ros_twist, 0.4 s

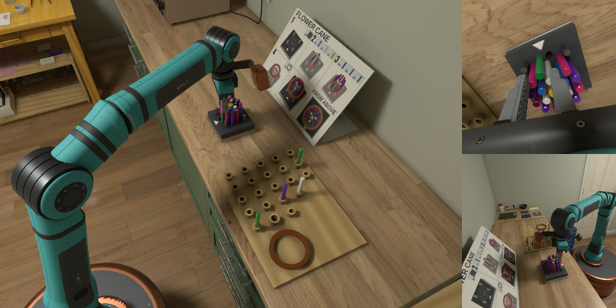R 618 444 118, 0 0 -100, 0 100 0, 28. Camera 444 -363 861, 15 62 -77, 97 -24 0

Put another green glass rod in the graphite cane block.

twist: {linear: {x: 0.108, y: -0.123, z: 0.021}, angular: {x: 0.00, y: 0.00, z: 0.00}}
gripper: {position: 0.028}
